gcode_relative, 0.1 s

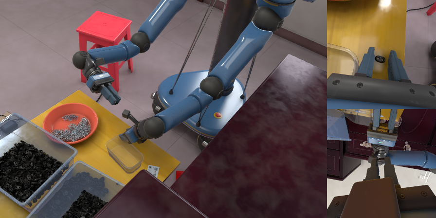R 688 -31 679, 5 96 -27, -94 -5 -33, 15. L 697 43 538, 2 -64 -77, -100 -3 0, 31. Camera 1203 609 1522, -54 -42 -73, -68 73 9

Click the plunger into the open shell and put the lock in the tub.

T1 G91 G1 X0.0 Y0.0 Z0.0 A0.0 B0.0 C0.0 S9.7
T2 G91 G1 X0.3 Y-0.6 Z0.9 A0.0 B0.0 C0.0 S30.9
